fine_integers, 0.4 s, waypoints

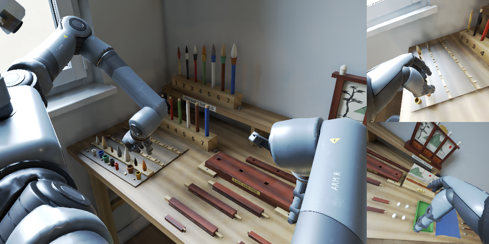R 538 -279 262, 0 0 -100, 100 0 0, 96, tips 17 -13 122, 29 106 123, 6 107 125, -18 107 121. L 412 327 93, 32 12 -94, 42 -91 3, 28, tips 17 -25 124, 26 -69 124, 6 -69 124, -13 -40 67. Base. Camera 113 -542 711, 41 77 -49, 87 -49 -5
53819,-27917,26229,-22204,-22209,-1,9600,1683,-1274,12192,2906,10598,12349,560,10701,12461,-1797,10680,12108,41221,32667,9337,-29785,-6573,-5241,2792,1651,-2478,12373,2553,-6899,12447,560,-6941,12428,-1312,-4042,6670,0,0,0

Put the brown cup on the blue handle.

53827,-27946,26225,-22215,-22212,-10,9600,1682,-1267,12194,2905,10594,12350,560,10697,12462,-1797,10676,12109,34162,33172,8235,-30826,-7124,-515,2809,1635,-2493,12375,2602,-6963,12450,560,-6948,12425,-1331,-4040,6681,0,0,2
